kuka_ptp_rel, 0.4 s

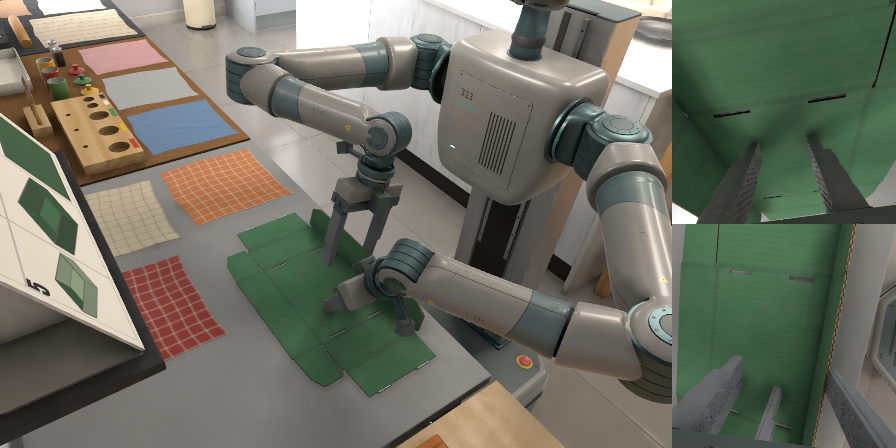R joints 94 16 -89 125 81 -95 21, 480 3 852, 25 -1 -97, -97 5 -25, 91. L joints 84 44 -92 115 99 -53 -28, 531 56 799, -3 -58 -81, 100 -6 0, 50. Torso joints 558. Base. Camera 981 570 1549, -49 -60 -64, -79 61 4

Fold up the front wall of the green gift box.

R: PTP_REL {A1 -0.19, A2 0.53, A3 -0.11, A4 -2.53, A5 -0.45, A6 0.58, A7 -3.01}
R: GRIP(89.7)
L: GRIP(51.0)
